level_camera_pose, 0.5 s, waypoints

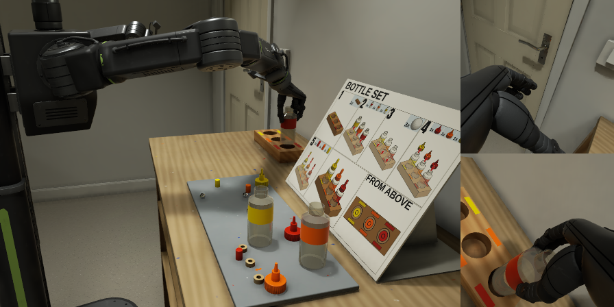R 175 280 1126, 0 100 0, 83 0 56, 39, tips 13 12 105, 20 63 105, 5 63 105, -9 35 47, -18 35 43. L -169 152 1502, 74 61 -26, -33 0 -94, 81, tips 13 10 103, 18 -89 104, 3 -90 105, -11 -90 102, -24 -88 86. Base. Camera 406, 0 33 94, 100 0 0
R544570532500600500583500556039t500500500i500500500m500500500r500500500l500500500 L458538626574561474467500406081t500500500i500500500m500500500r500500500l500500500 B500500500

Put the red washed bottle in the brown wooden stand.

R544575532499600500583501556025t501519497i499491498m500490497l501499501
